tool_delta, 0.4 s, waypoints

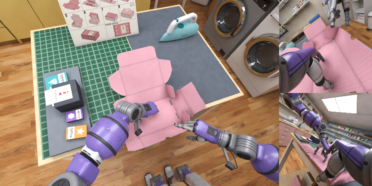R 232 636 128, -53 82 19, -69 -56 47, 54, tips 15 0 125, 15 93 127, 6 44 74, -10 40 66. L 87 703 212, 0 100 1, -87 0 -49, 51, tips 13 -1 124, 13 -92 125, 6 -44 73, -10 -41 65. Base. Camera 719, 6 90 44, 100 -6 0

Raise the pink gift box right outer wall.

R509508522504494497491t500509500i500493499m500500499r500500499 L504502508499501500500t502500500i501500500m500500500r500500499 B500500500
